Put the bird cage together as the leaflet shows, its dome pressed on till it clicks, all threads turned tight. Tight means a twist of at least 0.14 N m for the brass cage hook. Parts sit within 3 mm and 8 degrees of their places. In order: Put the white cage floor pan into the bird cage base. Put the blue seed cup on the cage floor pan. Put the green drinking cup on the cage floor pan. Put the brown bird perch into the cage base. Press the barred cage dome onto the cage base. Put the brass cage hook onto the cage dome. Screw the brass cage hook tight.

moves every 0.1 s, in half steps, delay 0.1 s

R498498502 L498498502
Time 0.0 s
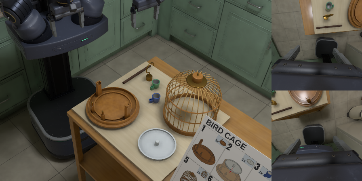C545 R443708543500600500417500444110e370631566 L522719579500600500417500444110e494634647

R498494502 L498492502
R498480502e500482500 L498480502e500482500
R498462502e500464500 L498462500e500464498
R498450500e500454500 L498450500e500454500
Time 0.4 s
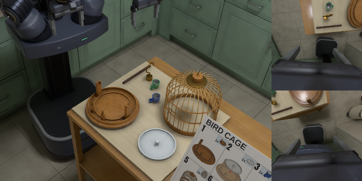C545 R443705543500600500417500444110e370630566 L522716579500600500417500444110e494633648

R498448500e500456500 L498448502e500456500
R500452502e500458500 L500452502e500458500
R500462502e502458498 L500462502e502458498
R498480502e504468498 L498480502e504468496
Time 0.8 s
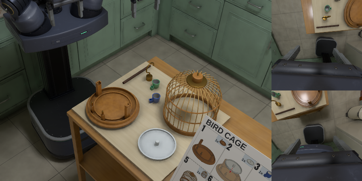C545 R443694543500600500417500444110e370621566 L522706579500600500417500444110e494623648

hold
hold
hold
hold
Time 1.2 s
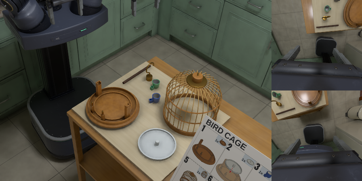C545 R443693543500600500417500444110e370616566 L522705579500600500417500444110e495619647

hold
B504497500
B514490500
B526481500
B537473500
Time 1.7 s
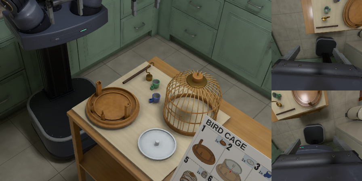C545 R443693541500600500417500444110e370617563 L522704577500600500417500444110e494619644

B544468501
B547466501
R500500502 B546466500
B542470500
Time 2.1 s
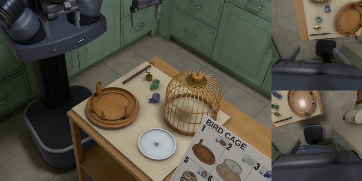C545 R442693518500600500417500444110e370617541 L521705554500600500417500444110e494619623

B534476500
B524483500
B511492500
hold
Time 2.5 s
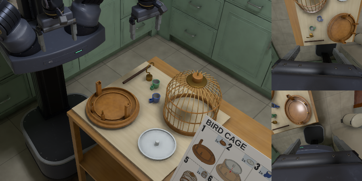C545 R442693500500600501418500443110e369616523 L521705536500600500418500443110e493619605

hold
hold
hold
hold
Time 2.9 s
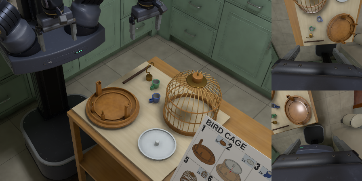C545 R442693500500600500418500443110e369616522 L521705536500600500418500443110e493619605

hold
hold
R514500467496498496500
R529500429490494494500
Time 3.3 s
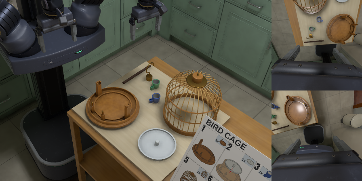C545 R442693500500600500418500443110e369616522 L521705536500600500418500443110e493619604

R538502404484490489500
R541500400483490487500
R543500394479488483500
R545500392477486481500
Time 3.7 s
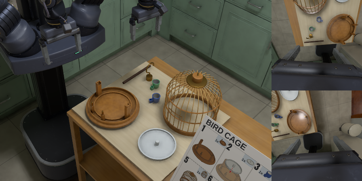C545 R450693482507599491421500439110e375618517 L521705536500600500418500443110e493619604

R545498394477484479500
R547496394475484477500
R547496394475484475500
R547496394475484473500
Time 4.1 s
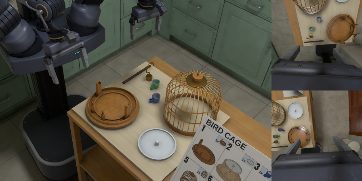C545 R460693459522595477428500430110e380620511 L521705536500600500418500443110e493619604

R547496398475484473500
R547496398475482473500
R547496396477482471500
R547498396479484471500
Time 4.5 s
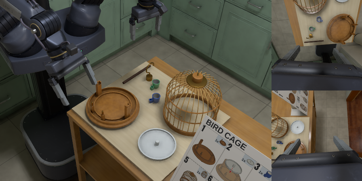C545 R470693437543584466438500422110e383626502 L521705536500600500418500443110e493619604

R549498400479484471500
R549500400481484471500
R547504398483486473500
R545510400485488475500
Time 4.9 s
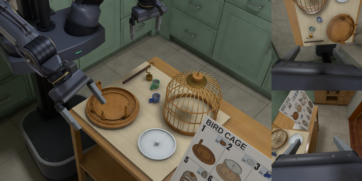C545 R480693415562568462448500415110e385637488 L521705536500600500418500443110e493619604

R540516412487488477500
R534522423491490482500
R523526445493494486500
R516528467494498490500
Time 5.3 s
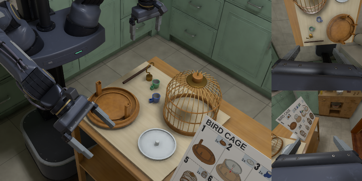C545 R489697395575555463455500411110e390658474 L521705536500600500418500443110e493619605

R507518486
R502508494498500496500
R500500500
hold
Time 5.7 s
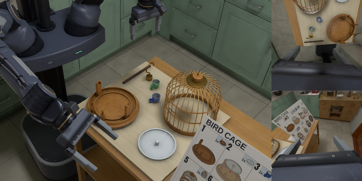C545 R491702390578550462456500410110e392666470 L521705536500600500418500443110e493619605

hold
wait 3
R498496504
hold
hold
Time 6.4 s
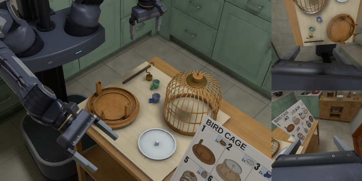C545 R491702390578550462456500410110e392666470 L521705536500600500418500443110e493619605

hold
L503514470498498498500
L505532438496498498496
L508544416494498496500
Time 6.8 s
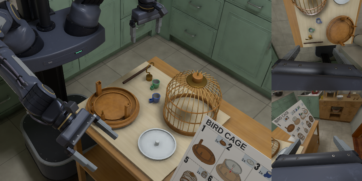C545 R491701390578550462456500410110e392666470 L521707532501600499418500443110e494620602

L508546406492496496482
L508546406492494494500
L508548404490494494481
L510546404488494491500
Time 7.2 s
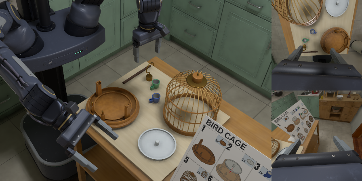C545 R491702390578550462456500410110e392666470 L523717512504600495420500440085e500625586

L512548402488494491478
L510548402488494491500
L510550406488494491482
L510552406488494489500
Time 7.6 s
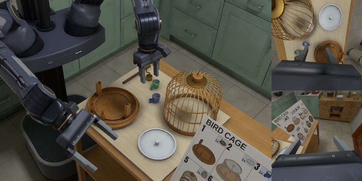C545 R491702390578550462456500410110e392665470 L525727491510599488422500437049e502633569

L512556410488494489494
L512558414488494491500
L514564415488494491500
L516568421490494492500
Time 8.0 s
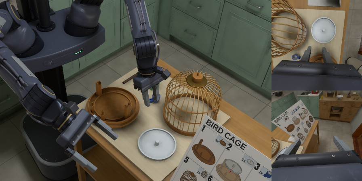C545 R491702390578550462456500410110e392665470 L528740472517597482425500433036e501645552

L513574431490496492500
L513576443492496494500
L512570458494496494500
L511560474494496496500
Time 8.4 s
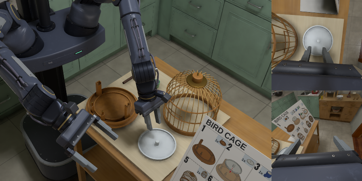C545 R491702390578550462456500410110e392665470 L531756457522595478428500431036e500661539

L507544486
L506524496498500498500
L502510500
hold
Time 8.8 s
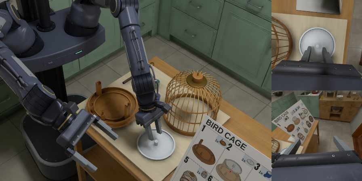C545 R491702390578550462456500410110e392665470 L532764454524594476429500430036e499670535

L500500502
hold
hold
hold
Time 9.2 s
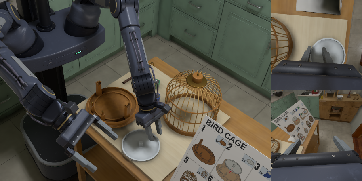C545 R491702390578550462456500410110e392665470 L532765454524594476428500430036e499670534

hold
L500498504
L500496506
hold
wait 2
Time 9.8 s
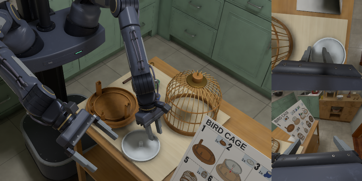C545 R491702390578550462456500410110e392665470 L532764455524594476428500430036e499670535

L480488501498490500500
L458478498498482500500
L436482495500474500500
L432496495500468500500
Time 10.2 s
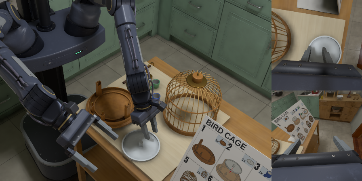C545 R491702390578550462456500410110e392665470 L527762454526594477435500424036e496667534

L444510495500474500500
L466514496500484500500
L482512499500492500500
L492504500500496500500
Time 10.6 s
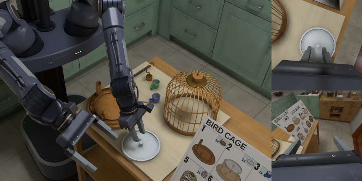C545 R491702390578550462456500410110e392665470 L516764453529594482448500414036e486668529

hold
hold
hold
L506516498
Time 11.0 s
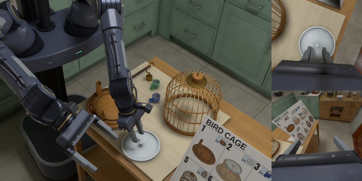C545 R491702390578550462456500410110e392665470 L516765452529594483449500414036e485668529

L512534495
L514542495
L512534495
L506520498
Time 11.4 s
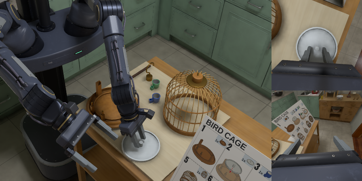C545 R491702390578550462456500410110e392665470 L518771451529594483449500414036e486674527

hold
hold
L500496502500500500464
hold
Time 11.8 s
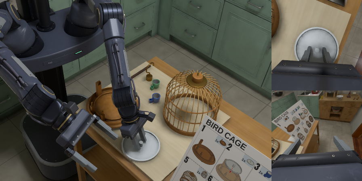C545 R491702390578550462456500410110e392665470 L519773451529594483449500414036e486677527

hold
hold
hold
hold
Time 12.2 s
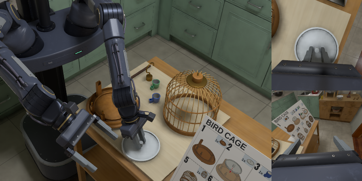C545 R491702390578550462456500410110e392665470 L519773450529594483449500414019e486677527

hold
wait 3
L500462504
L500424504
L500400502
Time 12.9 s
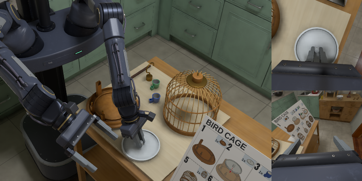C545 R491702390578550462456500410110e392665470 L519771451529594483449500414015e486675527

L500394504e507446524
L496394508
L491398516
L478426535
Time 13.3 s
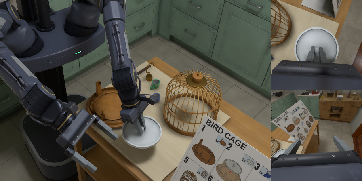C545 R491702390578550462456500410110e392665470 L518749451529594483449500414015e487662532

L467456557
L455480576
L448492588
L444496596
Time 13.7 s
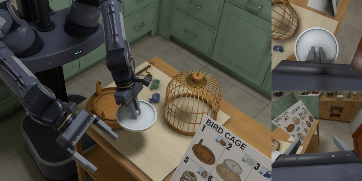C545 R491702390578550462456500410110e392665470 L512738461529594483449500414015e483646541

L442498597
L442498595
L444500594
L446506590
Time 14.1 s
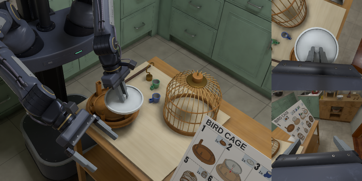C545 R491702390578550462456500410110e392665470 L500738481529594482449500414015e476633552

L452518580
L467540555
L483562531
L491580514
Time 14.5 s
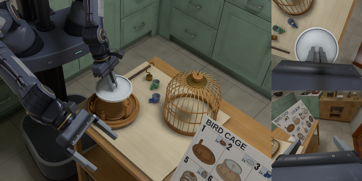C545 R491701390578550462456500410110e392666470 L490742497529594483449500414015e469627558

L498582506e483548441
L500568502e488544449
L502550502
L500528502
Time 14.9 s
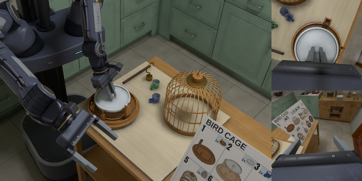C545 R491702390578550462456500410110e392666470 L489759498529594483449501414015e465635547

L498512504
L500502504
hold
hold
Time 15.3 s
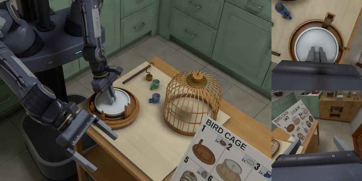C545 R491702390578550462456500410110e392666470 L489763499529594483449500414015e463638544

hold
L500498498
L502500496
L502506500
L500510502
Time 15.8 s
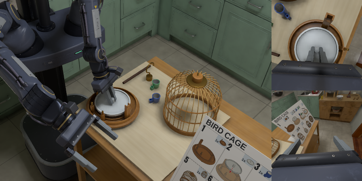C545 R491702390578550462456500410110e392666470 L489763498529594483449500414015e463639543

L500512502
L500512502
L500512504
L500510502
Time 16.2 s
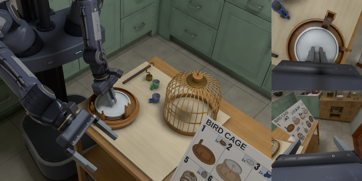C545 R491702390578550462456500410110e392666470 L489766498529594483449500414015e463641542

L500506502
L500504502
hold
hold
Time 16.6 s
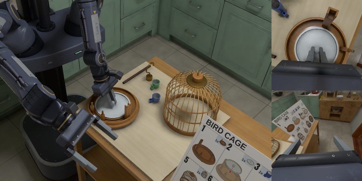C545 R491702390578550462456500410110e392666470 L489768498529594483449500414015e462642540

hold
hold
L502500502500500500521
hold
hold
L500500504
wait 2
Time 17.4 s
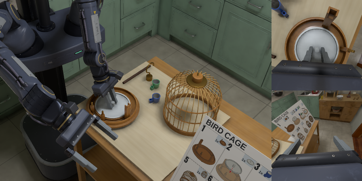C545 R491702390578550462456500410110e392666470 L489768498529594483449500414033e462642540

hold
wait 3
L496472508500498500500
L497448514500494502500
L521446523502488504500
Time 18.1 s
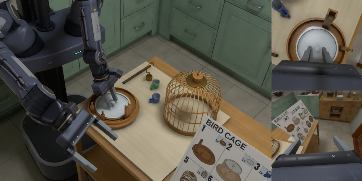C545 R491702390578550462456500410110e392666470 L489765498529594483450500413036e462641542

L553460528504480506507
L575476529504472508500
L583486528504466510513
L583492528504462510500
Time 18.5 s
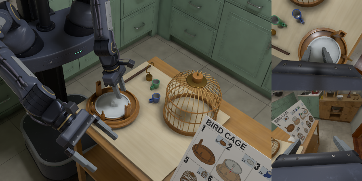C545 R491702390578550462456500410110e392666470 L500757504527596490465500406036e473634549

L581496526502462510516
L583500526501464512500
L583504524501464512500e575522517
L583510524500466510500
